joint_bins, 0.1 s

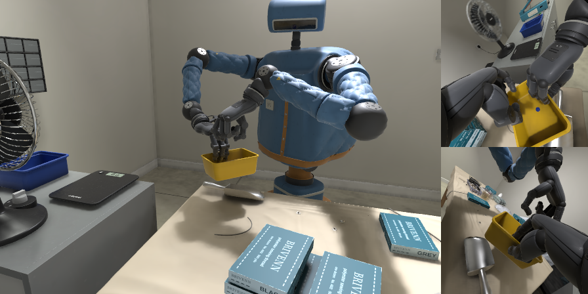R joints 110 3 -134 84 -137 -26 -126, 474 141 140, -4 43 -90, -8 90 44, 0, tips 17 38 123, 24 54 124, 6 53 123, -13 51 120. L joints 66 53 -55 134 46 -93 66, 479 203 208, 3 -4 -100, -100 3 -3, 13, tips 17 -26 108, 26 -67 109, 6 -44 75, -13 -40 66. Torso joints 302. Camera 896 964 443, -43 -86 -28, -89 45 1

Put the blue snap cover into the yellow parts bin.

126 125 129 124 131 134 130 0 128 128 128 128 128 128 128 128 128 128 128 128 124 143 132 134 123 140 125 61 128 128 128 128 128 128 128 128 128 128 128 128 128
